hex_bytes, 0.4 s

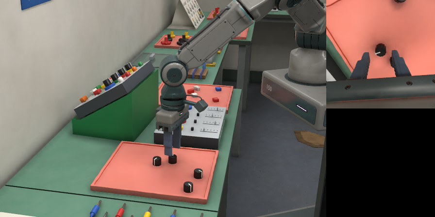R 26 582 1165, 0 100 0, -46 0 -89, 41. Base. Camera 1420, 0 37 93, 100 0 0

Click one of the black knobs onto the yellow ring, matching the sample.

7FF8008D98017FF7E59F8800800800
